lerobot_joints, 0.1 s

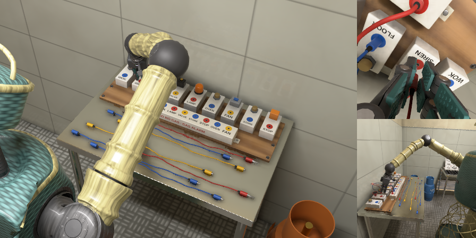R joints 119 1 41 79 -58 -41 38, 896 122 967, 31 12 -94, -37 93 0, 13. Torso joints 650. Base. Camera -319 -665 2198, 62 30 -72, 47 -88 4
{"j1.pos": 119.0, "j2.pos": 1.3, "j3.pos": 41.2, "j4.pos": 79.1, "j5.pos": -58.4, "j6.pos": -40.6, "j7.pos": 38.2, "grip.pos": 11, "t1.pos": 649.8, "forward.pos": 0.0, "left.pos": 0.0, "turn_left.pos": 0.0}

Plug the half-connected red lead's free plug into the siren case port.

{"j1.pos": 119.2, "j2.pos": 1.0, "j3.pos": 40.9, "j4.pos": 79.3, "j5.pos": -58.7, "j6.pos": -40.1, "j7.pos": 38.7, "grip.pos": 0, "t1.pos": 649.9, "forward.pos": -0.2, "left.pos": 0.0, "turn_left.pos": 0.0}
